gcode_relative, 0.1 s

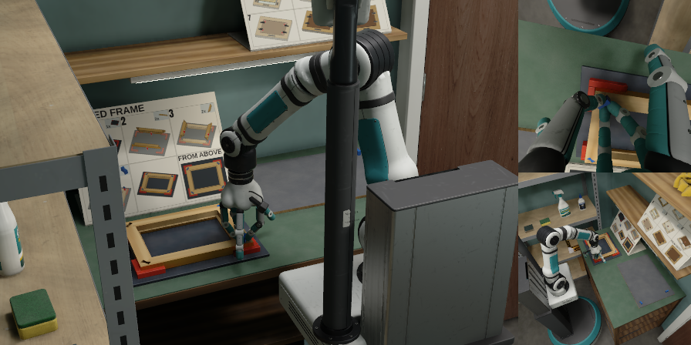R 418 203 48, -2 -1 -100, 69 73 -2, 6, tips 0 -10 146, 90 -30 145, 7 9 146, -6 9 146, -100 -33 140. Base. Camera -1056 694 976, 84 -31 -44, -35 -94 -2

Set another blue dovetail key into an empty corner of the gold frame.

G91 G1 X-0.2 Y-0.8 Z-0.5 A0.0 B0.0 C0.0 S0.0
